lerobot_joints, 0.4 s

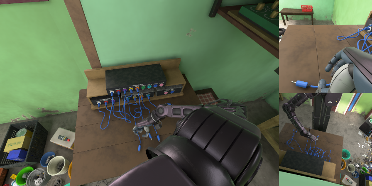R joints -15 55 -28 99 96 -37 -29, 263 -192 57, -35 44 -83, 85 52 -8, 10, tips 14 24 91, 14 56 91, 5 37 62, -8 34 56, -18 33 50. Torso joints 893. Base. Head -41 54. Camera 105 -51 745, 45 -38 -81, -65 -76 0
{"j1.pos": -14.5, "j2.pos": 55.2, "j3.pos": -28.2, "j4.pos": 99.0, "j5.pos": 95.6, "j6.pos": -37.1, "j7.pos": -28.9, "grip.pos": 12, "thumb_x.pos": 14.4, "thumb_y.pos": 23.6, "thumb_z.pos": 90.6, "index_x.pos": 14.4, "index_y.pos": 55.9, "index_z.pos": 91.5, "middle_x.pos": 4.9, "middle_y.pos": 36.6, "middle_z.pos": 62.3, "ring_x.pos": -8.3, "ring_y.pos": 34.1, "ring_z.pos": 56.1, "little_x.pos": -17.7, "little_y.pos": 32.8, "little_z.pos": 50.0, "t1.pos": 892.8, "forward.pos": 0.0, "left.pos": 0.0, "turn_left.pos": 0.0, "pan.pos": -40.7, "tilt.pos": 53.9}

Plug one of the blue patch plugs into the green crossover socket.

{"j1.pos": -13.2, "j2.pos": 49.4, "j3.pos": -27.5, "j4.pos": 90.9, "j5.pos": 101.8, "j6.pos": -42.7, "j7.pos": -47.6, "grip.pos": 13, "thumb_x.pos": 14.4, "thumb_y.pos": 22.7, "thumb_z.pos": 90.5, "index_x.pos": 14.3, "index_y.pos": 55.6, "index_z.pos": 91.4, "middle_x.pos": 4.8, "middle_y.pos": 36.7, "middle_z.pos": 62.2, "ring_x.pos": -8.3, "ring_y.pos": 34.1, "ring_z.pos": 56.5, "little_x.pos": -18.0, "little_y.pos": 33.2, "little_z.pos": 49.4, "t1.pos": 892.9, "forward.pos": 0.0, "left.pos": 0.0, "turn_left.pos": 0.0, "pan.pos": -40.7, "tilt.pos": 53.8}
